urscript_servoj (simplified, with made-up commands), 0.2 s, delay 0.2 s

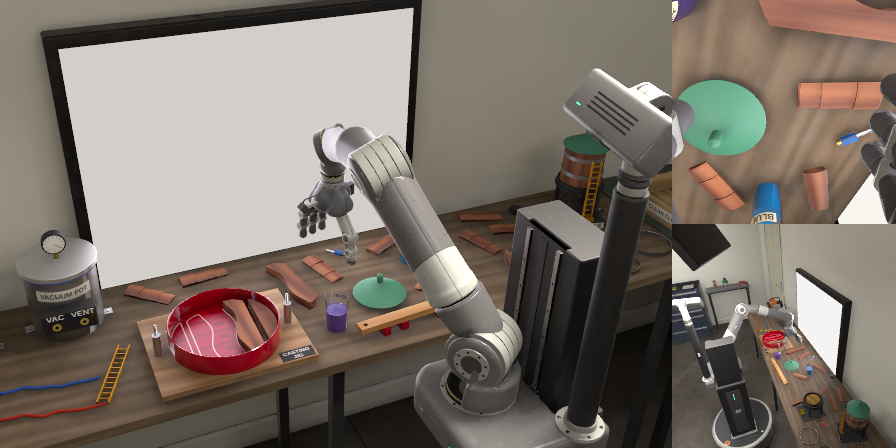R joints 54 35 -44 89 6 73 -48, 118 -605 166, -1 -7 -100, 26 -96 7, 135, tips 0 -80 176, 30 78 178, 0 78 179, -30 78 179. Torso joints 681. Base. Camera 776 955 1226, -34 -79 -51, -92 39 1
servoj([0.9338, 0.6144, -0.7643, 1.5483, 0.1016, 1.2793, -0.8360])
rq_move(30)
set_thumb([0.000, -0.080, 0.176])
set_index([0.030, 0.078, 0.178])
set_middle([0.000, 0.078, 0.179])
set_ring([-0.030, 0.078, 0.179])
set_torso([0.681])
set_base([0.000, 0.000, 0.0000])

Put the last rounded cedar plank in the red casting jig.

servoj([0.9945, 0.6033, -0.8580, 1.6193, 0.2238, 1.1972, -0.7158])
rq_move(29)
set_thumb([0.000, -0.081, 0.175])
set_ring([-0.030, 0.078, 0.178])
set_base([0.000, 0.000, 0.0006])
